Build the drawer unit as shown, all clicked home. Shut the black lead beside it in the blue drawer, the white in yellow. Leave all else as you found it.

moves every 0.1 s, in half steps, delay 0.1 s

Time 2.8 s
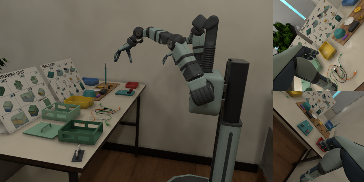C517 R573570681501600499404501527081t513490603i518589604m503590605r489590602e604506615 L485554594500600500596500472081t513510603i518411604m503411605r489410602e556520536

R501456498e498458501 L501456498e499460502
R501456496e498458501 L501456496e498460501
R501454496e498458501 L501454496e499460502
R501458498e497458503 L503458497e498460501
R501456498e499458502 L503458497e499460502
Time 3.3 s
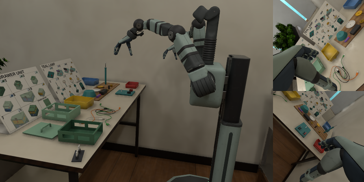C517 R573557681500600499404501527081t513490603i518589604m503590605r489590602e604492615 L485542594500600500596500472081t513510603i518411604m503411605r489410602e556507536

R501456498e499458502 L501458498e499460502
R501456498e499458502 L501456498e499460502
R501458498e499458502 L503456497e499460502
R503456497e499458502 L503456495e499460502
R503456497e499458502 L501456496e497460503
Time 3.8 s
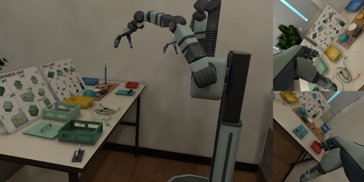C517 R573548681501600499404501527081t513490603i518589604m503590605r489590602e604483615 L485532594500600500596500472081t513510603i518411604m503411605r489410602e556498536

R501456498e499458502 L501456496e497460503
R501456496e499458502 L501458498e499460502
R501458496e497458503 L501460498e498458501
R501464498e495458504 L503464497e496458499
R501472498e493464506 L503472495e495464497
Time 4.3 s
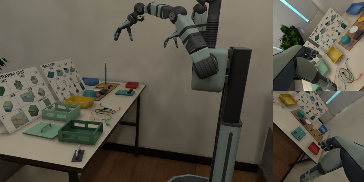C517 R573536681500600499404501527081t513490603i518589604m503590605r489590602e604472615 L485521594500600500596500472081t513510603i518411604m503411605r489410602e556487536

R501482498e495480504 L503484495e498480499
hold
hold
hold
hold
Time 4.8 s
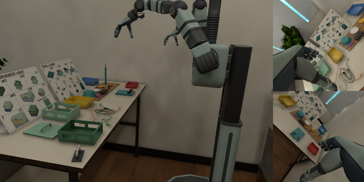C517 R573533681501600499404501527081t513490603i518589604m503590605r489590602e604467615 L485517594500600500596500472081t513510603i518411604m503411605r489410602e556481535

R495504489 L501502487501496502500t500498501i500502501m500502500r500503500
R486512481500498500500e472504495 L498510478501492502500t500495501i500506501m500506500r500506500
R472524468500494500500e452508491 L495522460499486502500t500491501i500509501m500509500r500509500
R460536459502494499500e448510485 L491532446497480503500t500490500i500510500m500511500r500510500
R448546448502492501500e450512477 L487540431497472503500t500489500i500510500m500511500r500510500
